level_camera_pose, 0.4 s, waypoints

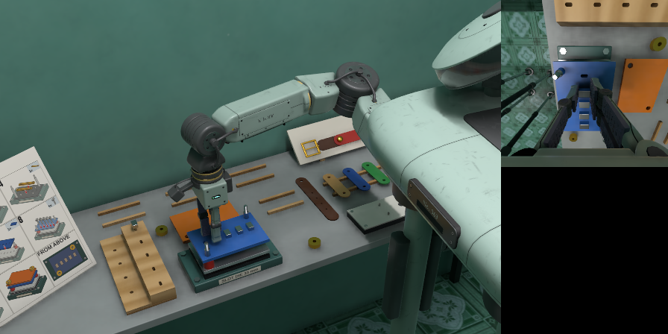R -123 888 1057, 0 100 0, -41 0 91, 19. Base. Camera 1774, -3 57 82, 100 5 0
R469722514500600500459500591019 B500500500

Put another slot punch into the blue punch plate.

R469724514500600500459500591009
